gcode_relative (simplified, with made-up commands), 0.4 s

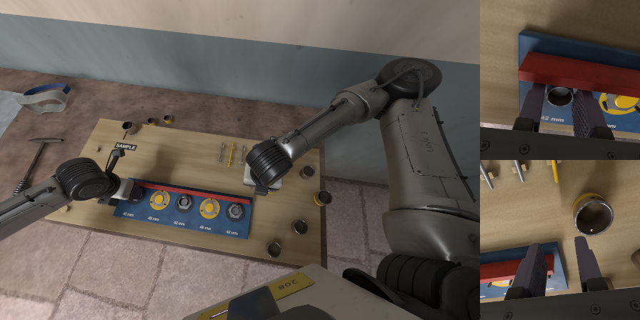R 303 -112 97, 0 0 -100, -47 -88 1, 35. L 416 283 54, 0 0 -100, -47 -88 0, 33. Base. Head -19 69. Camera 213 -18 589, 34 -12 -93, -33 -95 0

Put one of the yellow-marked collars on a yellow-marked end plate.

T2 G91 G1 X0.1 Y-0.6 Z4.2 A0.0 B0.0 C0.0 S43.2
